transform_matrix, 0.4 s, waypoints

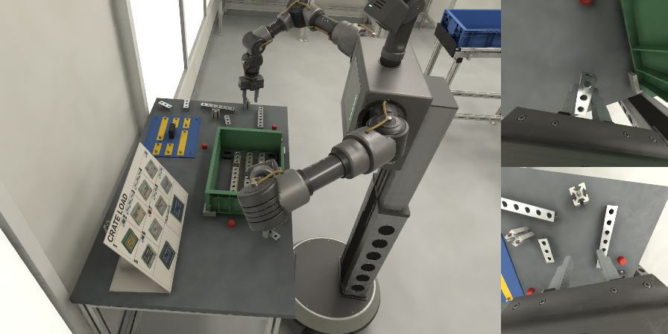R 512 -434 121, 0 1 -100, -91 -41 0, 46. L 342 279 61, 0 0 -100, -53 -85 0, 24. Base. Camera 345 1063 1096, 7 -73 -68, -99 -14 5
right matrix: 0.408 -0.913 -0.003 0.512 -0.913 -0.408 0.008 -0.434 -0.009 -0.001 -1.000 0.121; gripper: 0.046
left matrix: 0.848 -0.530 0.002 0.342 -0.530 -0.848 -0.003 0.279 0.003 0.002 -1.000 0.061; gripper: 0.024
base: 0.000 0.000 0.000

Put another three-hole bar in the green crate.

right matrix: 0.492 -0.871 0.000 0.542 -0.871 -0.492 -0.002 -0.536 0.002 0.001 -1.000 0.089
left matrix: 0.841 -0.541 -0.003 0.342 -0.541 -0.841 0.005 0.275 -0.005 -0.003 -1.000 0.068; gripper: 0.000
